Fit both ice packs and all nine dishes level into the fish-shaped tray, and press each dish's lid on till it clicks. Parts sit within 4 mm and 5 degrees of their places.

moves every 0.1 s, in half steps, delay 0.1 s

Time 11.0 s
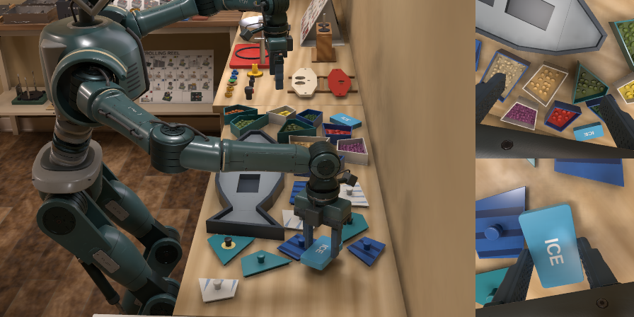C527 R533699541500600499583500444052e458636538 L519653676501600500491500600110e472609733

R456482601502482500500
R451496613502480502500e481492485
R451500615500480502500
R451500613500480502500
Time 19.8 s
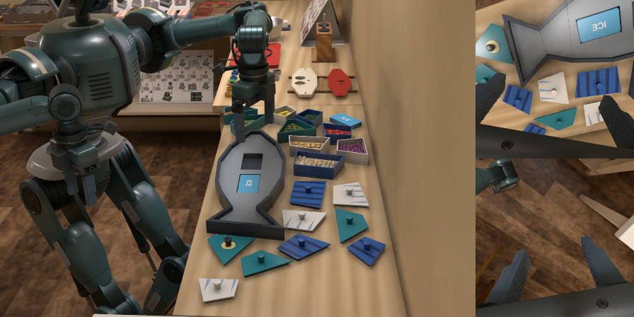C527 R409669547500600500570500429061e336626533 L504654596501600500555500583110e506609672

L550528585500476500500
L557532598500472500500
L559534604501472501500
L559536606501472501500
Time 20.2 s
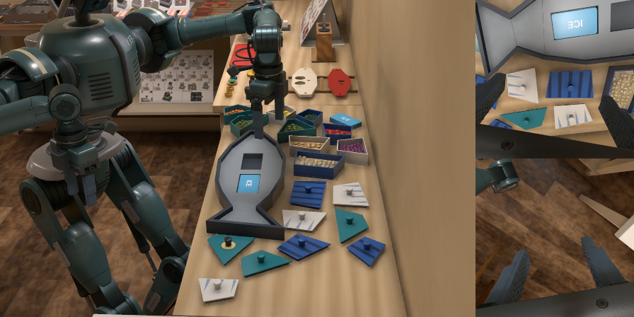C527 R409669548500600500570500429061e336626533 L515660614501600500539500592110e511613692

L559536606501472501500
L559534606500472500500e494512596
L559534606500472500500
L559534606501470499500
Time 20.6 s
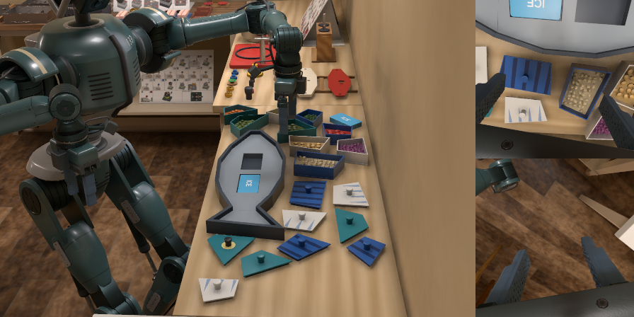C527 R409669548500600500570500429061e336626533 L528668637500600499519500598110e510617713

L559536606503470500500
L561536605501472501500
L561536605500472500500
L559536606500472500500
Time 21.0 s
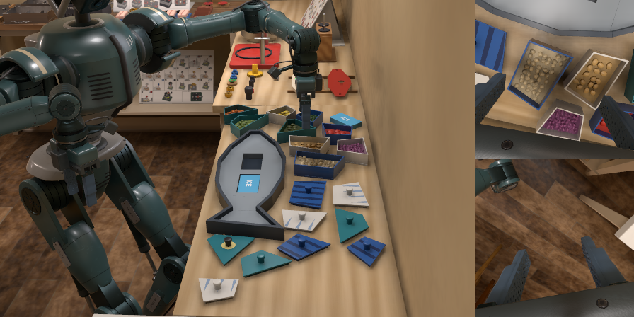C527 R409669548500600500570500429061e336626533 L541676660500600500498500600110e506622728

L559534606501472499500
L561534605501470499500
L559534606500470500500
L559536606500472500500e484506524
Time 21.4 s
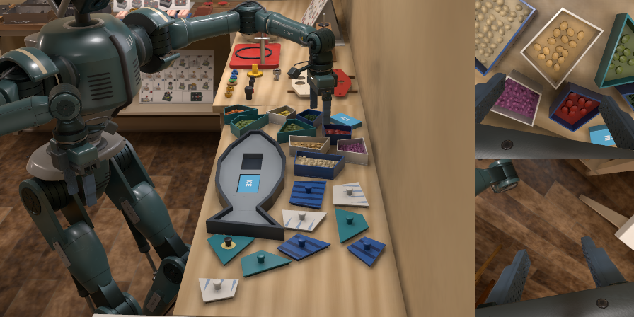C527 R409669548500600500570500429061e336626533 L553683683500600500476500597110e501625738

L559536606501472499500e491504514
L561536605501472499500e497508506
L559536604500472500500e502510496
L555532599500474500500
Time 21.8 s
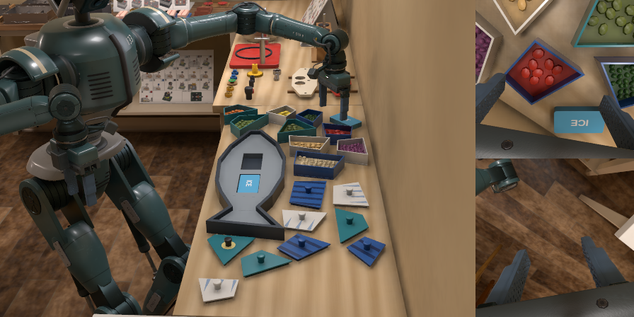C527 R409669548500600500570500429061e336626533 L566691706499600500456500590110e500627739

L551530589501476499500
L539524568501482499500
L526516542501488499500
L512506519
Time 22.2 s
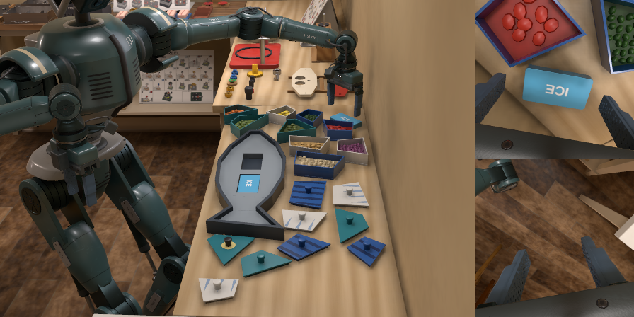C527 R409668548500600500570500429061e336626533 L575697724499600500442500582110e503630734

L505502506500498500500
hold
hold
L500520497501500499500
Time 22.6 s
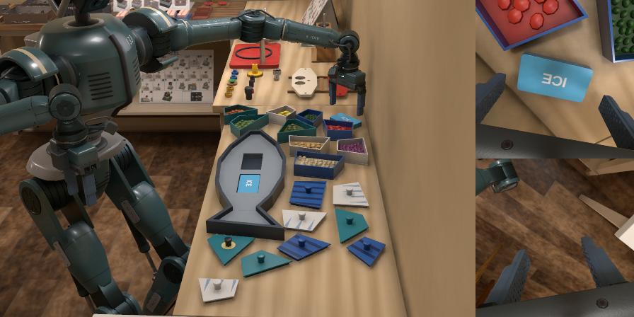C527 R409669548500600500570500429061e336626533 L577698725499600500441500581110e503630733

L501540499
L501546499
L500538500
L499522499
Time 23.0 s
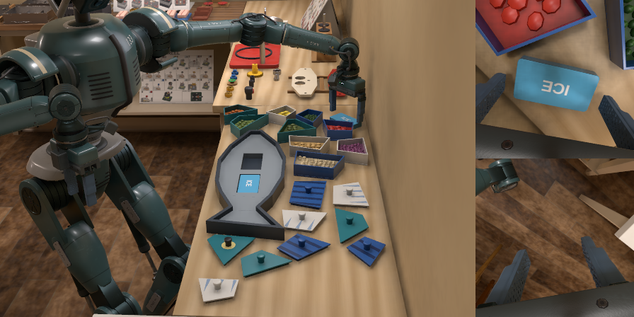C527 R409669548500600500570500429061e336626533 L577705725500600500441499581110e504634731

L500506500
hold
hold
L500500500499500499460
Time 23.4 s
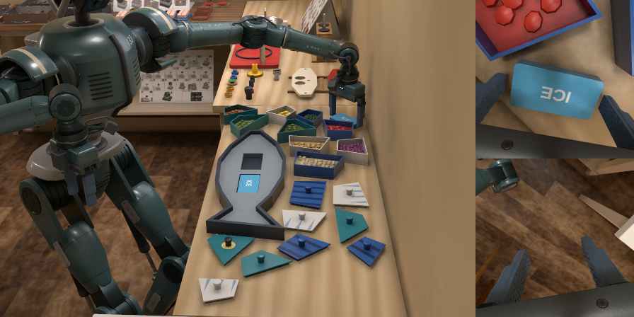C527 R409669548500600500570500429061e336626533 L577707725500600500441500581110e504634730

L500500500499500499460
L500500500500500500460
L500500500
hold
